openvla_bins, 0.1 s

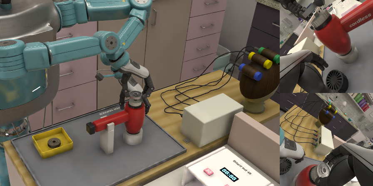R -14 3 1204, -7 84 54, 99 -1 15, 38, tips 16 20 124, 21 73 126, 4 73 125. L -28 65 1361, -7 84 53, -89 -30 35, 70, tips 15 -4 125, 21 -89 125, 4 -90 125. Base. Camera 855, 7 -84 -54

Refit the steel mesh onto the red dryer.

128 128 128 128 128 128 62 128 128 128 128 128 128 128 128 128 128 129 129 128 128 128 186 128 128 128 128 128 128 128 128 128 128 128 128
